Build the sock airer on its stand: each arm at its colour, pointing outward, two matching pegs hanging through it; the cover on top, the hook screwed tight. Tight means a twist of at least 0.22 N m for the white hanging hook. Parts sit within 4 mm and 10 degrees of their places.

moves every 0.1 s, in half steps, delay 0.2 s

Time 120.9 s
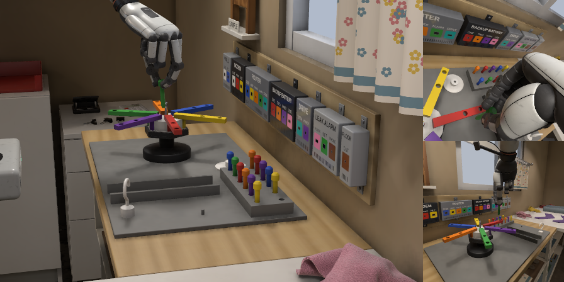C516 R467585681502600500586498448006t521551676i533576677m509582678r486561580l469559573e338500662

R426492579503504505500
R426494579503506505500
R426500579501506504500
R429504578501504504500
R443514563
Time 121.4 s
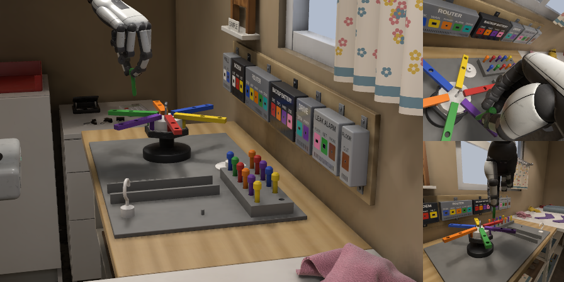C516 R447582702502600500583498444006t521551676i533576677m509582678r486561580l469559573e334501654

R461520543503502505500t500510497i500497499m500493497
R480516521
R492508508
R498502501t499508498i499498500l500500499
Rt499506499i499499500m499494498
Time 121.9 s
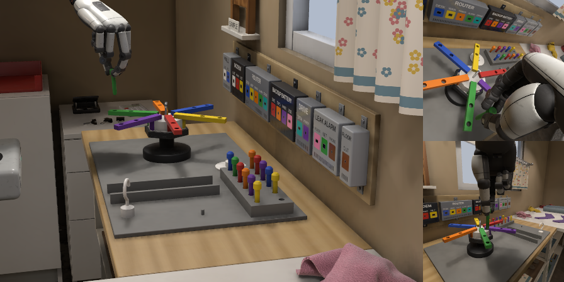C516 R433585716501600500581499441006t521551676i534575677m509582678r486561580l469559573e339501653

hold
Rt500507498l501500501
hold
hold
R501500498
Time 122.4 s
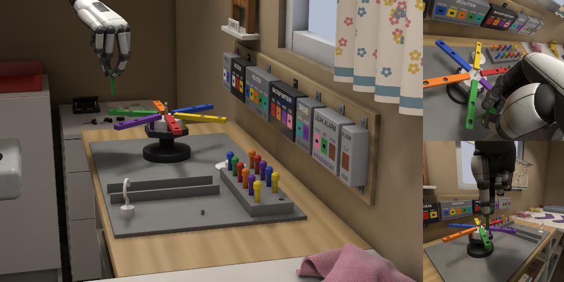C516 R433585716500600500581500442007t521551677i533576678m508582678r486561579l469559572e339501653

R503500497
hold
hold
hold
R500522494513500499500
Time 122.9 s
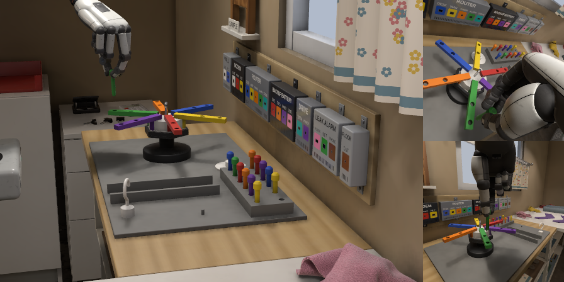C516 R433586716500600500581500442006t521551677i533576678m508582678r486561580l469559573e339501653

R499544489523500500500
R498544491516500500500
R499532496t499509498i500497499m500493497
R501522498t499510497
R501516498t499508498
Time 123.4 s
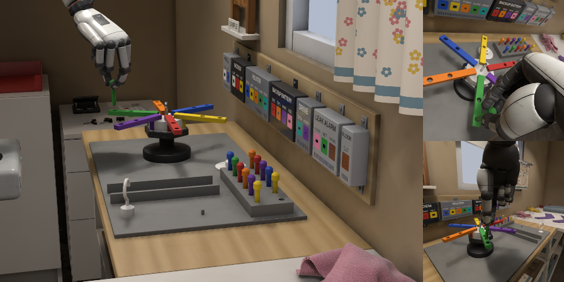C516 R433593716499599511581507442006t521551677i533576678m508582678r486561580l469559573e335501651

R499510498t499507498i499499500m500494497
R498508499
R500508500
R501508498t500508498i500498499m500493497
R501506498t500507498m500494497
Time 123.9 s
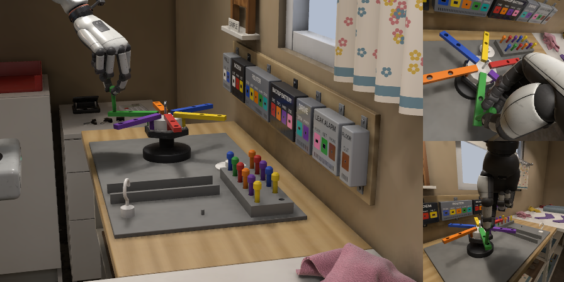C516 R433597716500599511581506442006t521551677i533576678m509582678r486561580l469559573e336501652

Rt500508498m500493497
Rt500509497
Rt500510497i499498499m499492496
hold
hold
